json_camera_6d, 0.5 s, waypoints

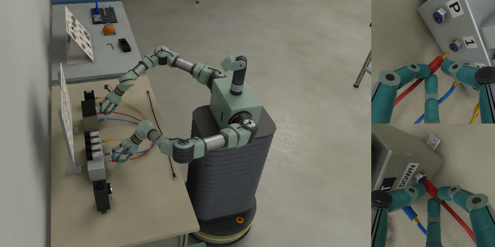R -484 -74 2036, -61 70 36, 71 30 63, 13, tips 0 -20 147, 11 9 147, -8 6 146. L -356 181 1772, -68 64 37, -70 -39 -60, 12, tips 0 20 146, 9 -8 146, -6 -7 146. Base. Camera 1400, 6 -74 -67
{"right": {"position": [-0.484, -0.074, 2.036], "rotation": [-0.336, -0.644, 0.687, 0.714, 0.302, 0.631], "gripper": 0.013, "thumb": [0.000, -0.020, 0.147], "index": [0.011, 0.009, 0.147], "middle": [-0.008, 0.006, 0.146]}, "left": {"position": [-0.356, 0.181, 1.772], "rotation": [0.242, 0.662, -0.709, -0.695, -0.391, -0.603], "gripper": 0.012, "thumb": [0.000, 0.020, 0.146], "index": [0.009, -0.008, 0.146], "middle": [-0.006, -0.007, 0.146]}, "base": [0.000, 0.000, 0.000]}

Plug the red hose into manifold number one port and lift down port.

{"right": {"position": [-0.488, -0.074, 2.035], "rotation": [-0.336, -0.646, 0.686, 0.709, 0.307, 0.635], "gripper": 0.000, "thumb": [0.000, -0.020, 0.147], "index": [0.002, 0.002, 0.143], "middle": [0.002, -0.001, 0.141]}, "left": {"position": [-0.363, 0.178, 1.768], "rotation": [0.234, 0.665, -0.709, -0.775, -0.313, -0.549], "gripper": 0.000, "thumb": [0.000, 0.020, 0.146], "index": [-0.001, -0.007, 0.142], "middle": [0.005, -0.005, 0.140]}, "base": [0.000, 0.000, 0.000]}
